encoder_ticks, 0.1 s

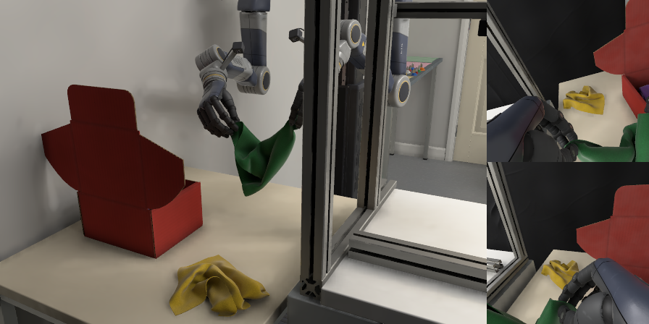R joints 15 4 -21 102 34 -56 14, 497 -37 231, 9 67 -74, 99 -1 11, 1, tips 15 42 122, 21 56 125, 4 59 124, -12 55 122, -28 57 109. L joints -6 3 -7 119 -4 -75 33, 462 106 256, 17 -31 -94, -97 -24 -9, 0, tips 15 -41 123, 21 -56 125, 4 -56 125, -13 -52 122, -27 -54 110. Torso joints 742. Base. Camera 1452 559 549, -81 -49 -34, -51 86 -3
2220,2098,1806,3204,2437,1411,2205,1,15,42,122,21,56,125,4,59,124,-12,55,122,-28,57,109,1976,2078,1968,3399,2004,1191,2422,0,15,-41,123,21,-56,125,4,-56,125,-13,-52,122,-27,-54,110,742,0,0,2048

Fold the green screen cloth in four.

2208,2157,1795,3225,2394,1329,2209,0,15,43,121,21,55,124,4,60,124,-12,55,122,-28,57,109,2004,2016,1995,3387,2082,1274,2389,0,16,-43,122,21,-55,124,4,-57,125,-13,-53,122,-27,-54,110,742,0,0,2048
